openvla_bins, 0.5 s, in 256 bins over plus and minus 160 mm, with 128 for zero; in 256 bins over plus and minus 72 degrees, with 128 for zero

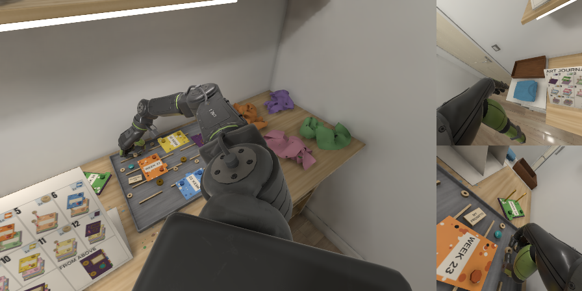R -345 41 802, -5 64 77, -86 36 -36, 4, tips 18 32 106, 18 60 108, 7 43 68, -10 41 60, -22 40 54. L -516 191 -56, 0 71 70, 97 18 -18, 96, tips 15 12 123, 21 -106 124, 4 -106 125, -13 -107 122, -28 -104 102. Base. Head -75 45. Camera 621, 0 -71 -70

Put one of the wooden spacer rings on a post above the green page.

93 130 66 125 129 127 5 128 128 128 128 128 128 128 128 128 128 128 128 128 128 128 128 128 128 128 128 128 255 128 128 128 128 128 128 128 128 128 128 128 128 128 128 128 128 128 128 128 128
